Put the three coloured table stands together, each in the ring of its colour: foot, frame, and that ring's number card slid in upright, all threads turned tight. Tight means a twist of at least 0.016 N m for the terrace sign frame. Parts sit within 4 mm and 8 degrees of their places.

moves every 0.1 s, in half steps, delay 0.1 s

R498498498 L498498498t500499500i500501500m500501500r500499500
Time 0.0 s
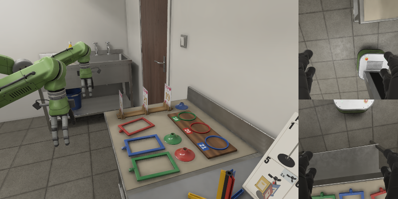C524 R415602410500600500481500598126t518426647i518574647m482574647r482426647e349555371 L404602524500600500519500402126t518574647i518426647m482426647r482574647e343555480

R490488502500492500500t500506500i500494500m500494500r500506500 L498490509500510500500t500494500i500506500m500506500r500494500
R480472511500478500500t500512500i500489500m500489500r500511500 L499476523500528500500t500488500i500512500m500512500r500488500
R462458523500462500500t500511500i500489500m500489500r500511500 L501458541500548500500t500489500i500511500m500511500r500489500
R448452534500446500500t500509499i500490499m500490499r500510499 L501444557500564500500t500491500i500511500m500511500r500489500
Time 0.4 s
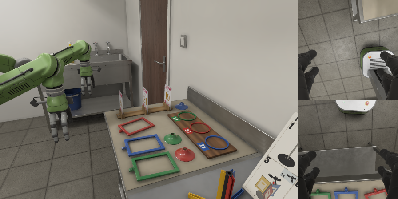C524 R412598411500600500470500595114t518435647i518565647m482565647r482435647e348554371 L404599528500600500505500400113t518564647i518436647m482436647r482564647e344554482

R446464535500442500500t500506500i500489500m500489500r500511500 L501440567502572502500t500494500i500511500m500511500r500489500
R455482528500450500500t500505500i500489500m500489500r500511500 L501446567505576505500t500495500i500511500m500511500r500489500
R471496517500468502500t500505500i500488500m500488500r500512500 L502454565512576510500t500495500i500511500m500511500r500489500
R487500505t500507500i500496500m500491500r500504500 L504464563518574515500t500493500i500511500m500511500r500489500
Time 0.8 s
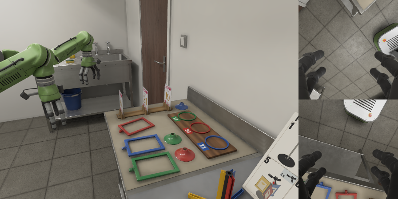C524 R402592419501600500436501577092t518444647i518552647m482552647r482448647e344549371 L405587542498600503453501412091t518556647i518449647m482449647r482551647e350547491

Rt500508500i500496500m500496500r500504500 L505474558524570517500t500492500i500511500m500511500r500489500
Rt500508500i500496500m500497500r500504500 L504484556531568520500t500492500i500504500m500504500r500496500
Rt500499500i500494500m500494500r500506500 L502492553535566521500t500491500i500505500m500505500r500495500
Rt500509500i500480498m500479498r500520498 L499496551537564520500t500491500
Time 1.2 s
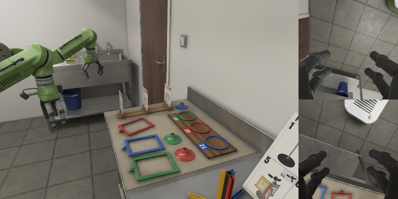C524 R401592419500600500434500575076t518453647i518545647m482545647r482455647e343549371 L406583557491597524415505448072t518546647i518459647m482459647r482541647e355546495

Rt500502500i500499500m500501500r500501500 L498500546533556519500t500500499i500507499m500507499r500493499
Rt500507499i500495499m500496499r500505499 L500500535528544516500t500490498i500520496m500520496r500480496
Rt500499499i500509500m500510500r500491500 L500500520519528510500t500497500i500503500m500503500r500497500
Rt500499500 L499500506i500494501m500494501r500506501
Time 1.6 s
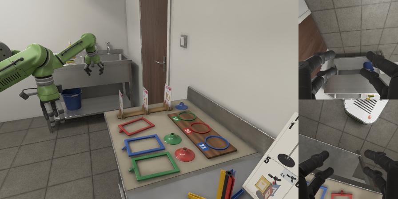C524 R401592419500600500435500576063t518458646i518537646m482537646r482463646e343549371 L406583567492588547401500483049t518537646i518472645m482472645r482528645e354553492

L500498498504502499500
hold
hold
hold
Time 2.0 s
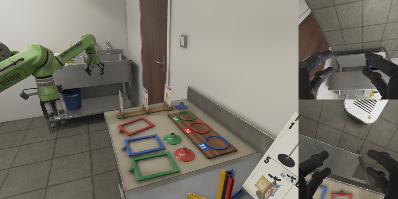C524 R401592419500600500435500576071t518456647i518543646m482543646r482457646e343549371 L406583567493587549401500486059t518538647i518463647m482463647r482537647e354554491

hold
R497498497 L495496495
R497498495
hold
hold
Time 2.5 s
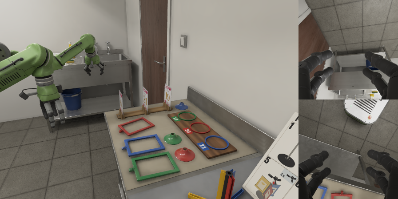C524 R401592418500600500435500576072t518456647i518544646m482543646r482456646e343549371 L406582567493587549401500486060t518538647i518463647m482463647r482537647e353554491

hold
B502500499
B506499496
B513498492
B520497487
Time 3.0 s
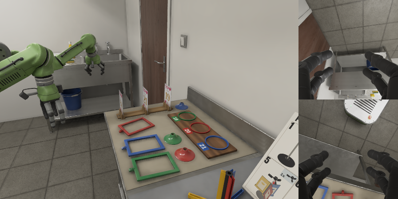C524 R402592418500600500435500576072t518456647i518544646m482543646r482456646e344549371 L407582567493587549401500486060t518538647i518463647m482463647r482537647e355554491

B527497483
B534496479
B539495475
B544494472
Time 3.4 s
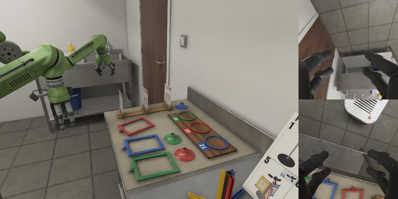C524 R416592413500600500439500580072t518456647i518544646m482543646r482456646e354549370 L430582561496587550400500492060t518538647i518463647m482463647r482538647e370554488

B548493470
B551492468
B553492466
B554492465
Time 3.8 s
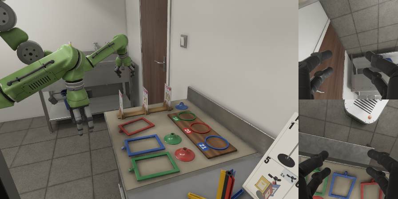C524 R435592404500600500446500584072t518456647i518544646m482543646r482456646e371549366 L461583551500587550400500500060t518538647i518463647m482463647r482537647e398554483

B555492465
B555492465
B555492466
B552492467
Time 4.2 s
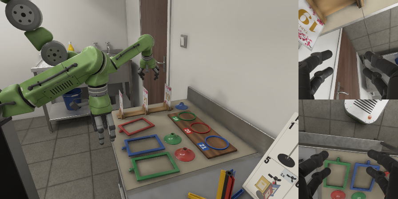C524 R458592391500600500455500589072t518456647i518544646m482543646r482456646e390549359 L499583534505587550401500511060t518538647i518463647m482463647r482537647e429554473

L497496497 B549493469
B545494471
B541494474
B535495477
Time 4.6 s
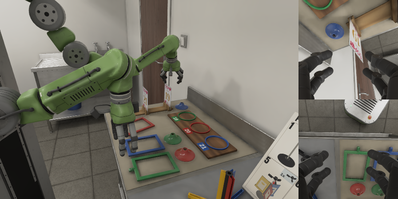C524 R480592375500600500465500594072t518456647i518544646m482543646r482456646e407549351 L536583512510587549402500521060t518538647i518463647m482463647r482537647e457554461

B529496481
B523497485
B516498490
B509499494
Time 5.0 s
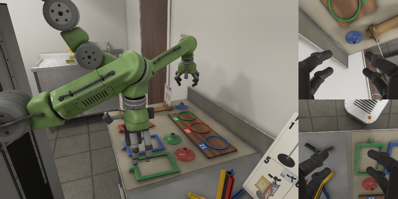C524 R490592366500600500470500595072t518456647i518544646m482543646r482456646e417549346 L553583500513587548403500526060t518538647i518463647m482463647r482537647e473554452

hold
hold
hold
hold
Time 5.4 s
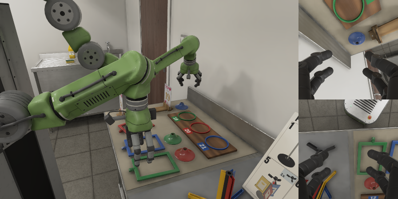C524 R490592365500600500470500596072t518456647i518544646m482543646r482456646e418549345 L555582499513587548404500527060t518538647i518463647m482463647r482537647e476554450

hold
hold
hold
hold
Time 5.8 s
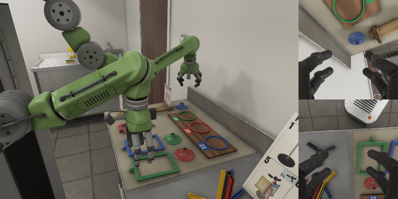C524 R491592365500600500470500596072t518456647i518544646m482543646r482456646e419549345 L555583499513587548404500527060t518538647i518463647m482463647r482537647e476554450

hold
L495512513t500498500i500502500m500502500r500498500
L494532528500498500500t500493500i500507500m500507500r500493500
L493548543500496500500t500499500i500502500m500502500r500498500
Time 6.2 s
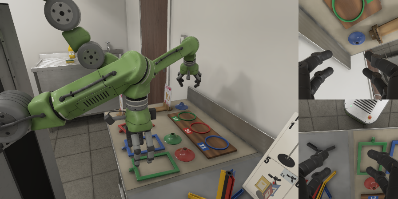C524 R491592365500600500470500596072t518456647i518544646m482543646r482456646e419549345 L555585501513587548404500526058t518537647i518463647m482463647r482537647e476554451

L493556553t500492498i500512498m500512498r500488498
L494560555500498500500t500497500i500502500m500502500r500498500
L492560555500496498500t500496500i500505500m500505500r500495500
L490560556502496498500i500503500m500503500r500497500
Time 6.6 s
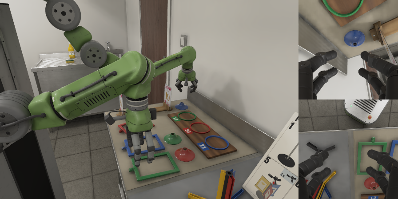C524 R491592365500600500470500596072t518456647i518544646m482543646r482456646e419549345 L554597512511587548403500524044t518530646i518471646m482471646r482529646e475555455

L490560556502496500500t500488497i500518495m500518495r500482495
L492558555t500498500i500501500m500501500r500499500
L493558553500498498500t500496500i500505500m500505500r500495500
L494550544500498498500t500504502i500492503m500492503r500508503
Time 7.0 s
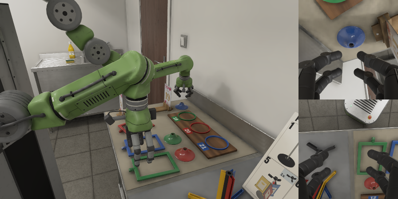C524 R491592365500600500470500596072t518456647i518544646m482543646r482456646e419549345 L553609523510587549402499521026t518523645i518481644m482481644r482519644e476554461

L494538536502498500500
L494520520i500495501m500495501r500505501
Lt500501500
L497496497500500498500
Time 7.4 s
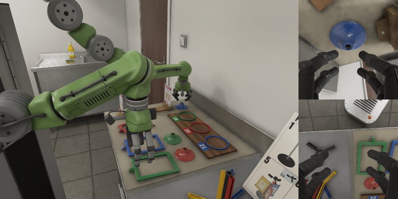C524 R491592365500600500470500596072t518456647i518544646m482543646r482456646e419549345 L552618531509587549402499520037t518527647i518474647m482474647r482526647e478551465

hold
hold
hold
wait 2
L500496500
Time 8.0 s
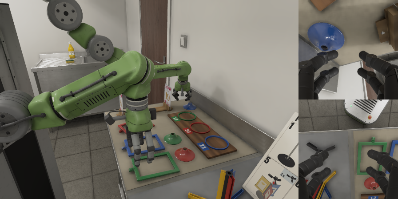C524 R491592365500600500470500596072t518456647i518544646m482543646r482456646e419549345 L552618531510587549402500520038t518527647i518473647m482473647r482527647e478551465

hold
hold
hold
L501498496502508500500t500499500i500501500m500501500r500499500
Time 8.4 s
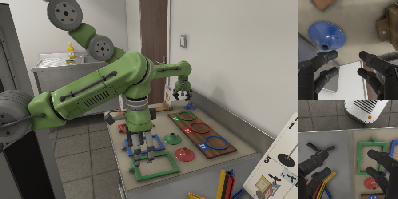C524 R491592365500600500470500596072t518456647i518544646m482543646r482456646e419549345 L552618531510587549402500520038t518527647i518473647m482473647r482527647e478551465

L507498496502518500500
L513498495503524497500t500499500
L515496495503528497500
L513498495503528497500
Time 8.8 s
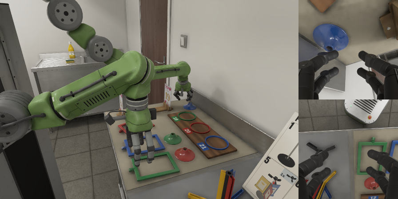C524 R491592365500600500470500596072t518456647i518544646m482543646r482456646e419549345 L555618531516586548405500530036t518526647i518474647m482474647r482526647e477552465

L516496497503528497500
L513498495502528500500
L516496497502530498500
L516498497503530497500
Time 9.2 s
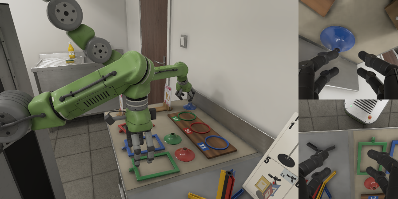C524 R491592365500600500470500596072t518456647i518544646m482543646r482456646e419549345 L559618530528585545415500552036t518526647i518474647m482474647r482526647e474554465

L515500495503528497500
L515498495503528497500
L513498495503528497500
L511498495502526498500
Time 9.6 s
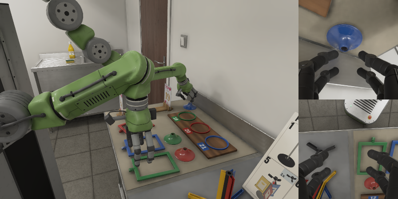C524 R491592365500600500470500596072t518456647i518544646m482543646r482456646e419549345 L563618529539583540428500569036t518526647i518474647m482474647r482526647e473555465

L511496495502520500500
L506496499502512500500
hold
hold
